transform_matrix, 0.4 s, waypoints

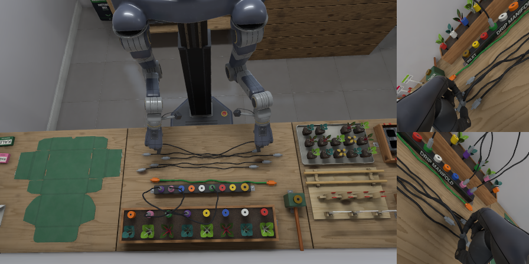R 394 -183 64, -5 -15 -99, 100 -2 -4, 3, tips 18 34 106, 18 59 108, 7 45 62, -10 43 55, -22 42 50. L 401 280 75, -4 12 -99, -100 1 4, 3, tips 18 -34 106, 19 -59 108, 7 -45 62, -10 -43 56, -22 -42 51. Base. Camera 760 55 1143, -37 -4 -93, 2 100 -5
right matrix: 0.014 0.999 -0.047 0.394 0.989 -0.021 -0.147 -0.183 -0.148 -0.045 -0.988 0.064; gripper: 0.003; thumb: 0.018 0.034 0.106; index: 0.018 0.059 0.108; middle: 0.007 0.045 0.062; ring: -0.010 0.043 0.055; little: -0.022 0.042 0.050
left matrix: -0.012 -0.999 -0.038 0.401 -0.992 0.007 0.124 0.280 -0.124 0.039 -0.992 0.075; gripper: 0.003; thumb: 0.018 -0.034 0.106; index: 0.019 -0.059 0.108; middle: 0.007 -0.045 0.062; ring: -0.010 -0.043 0.056; little: -0.022 -0.042 0.051
base: 0.000 0.000 0.000

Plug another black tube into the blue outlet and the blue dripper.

right matrix: 0.111 0.992 0.053 0.437 0.943 -0.122 0.310 -0.148 0.314 0.016 -0.949 0.082; gripper: 0.000; thumb: 0.018 0.039 0.104; index: 0.020 0.053 0.105; middle: 0.007 0.045 0.063; ring: -0.011 0.043 0.056; little: -0.022 0.042 0.051
left matrix: 0.057 -0.998 0.034 0.442 -0.932 -0.065 -0.356 0.219 0.358 -0.012 -0.934 0.115; gripper: 0.000; thumb: 0.019 -0.038 0.104; index: 0.019 -0.055 0.106; ring: -0.010 -0.042 0.056; little: -0.021 -0.041 0.051
